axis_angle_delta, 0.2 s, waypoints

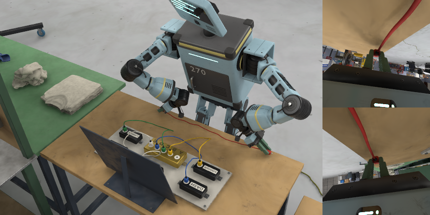R 241 -221 34, 1 -73 -68, 100 0 1, 17. L 240 423 31, -1 75 -66, -100 -1 0, 17. Base. Camera 1568 840 1419, -61 -48 -63, -57 82 -8

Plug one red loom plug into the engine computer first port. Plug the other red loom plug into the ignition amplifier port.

right position: 1.3 0.0 4.0; rotation: 0.96 -0.14 -0.23 4.4; gripper: 0.0
left position: 2.4 -1.0 3.6; rotation: -0.97 -0.22 0.14 3.6; gripper: 0.0
base: 0.0 0.0 0.0
